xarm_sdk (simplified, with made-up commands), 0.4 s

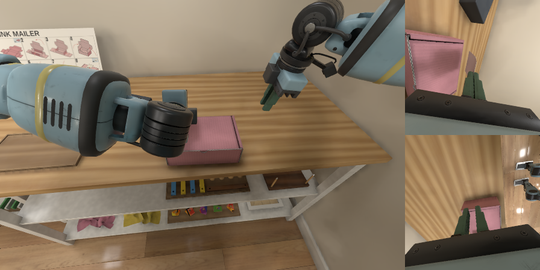R 591 -184 183, 13 15 -98, -99 -4 -14, 14. L 560 58 184, 86 1 -51, 51 1 86, 0. Base. Head 0 47. Camera 202 0 468, 68 0 -73, 0 -100 0
right.set_servo_cartesian([590.8, -184.4, 182.6, -172.1, 8.1, -86.5])
right.set_gripper_position(112)
left.set_servo_cartesian([559.7, 57.7, 184.0, 120.8, 0.0, 90.8])
left.set_gripper_position(0)
base.move(0.0, 0.0, 0.0)
head.move(0.0, 47.0)

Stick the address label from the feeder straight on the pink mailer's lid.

right.set_servo_cartesian([590.8, -184.5, 182.4, -172.1, 8.1, -86.5])
left.set_servo_cartesian([551.9, -19.6, 167.7, 120.2, -0.2, 93.6])
head.move(-0.1, 46.9)
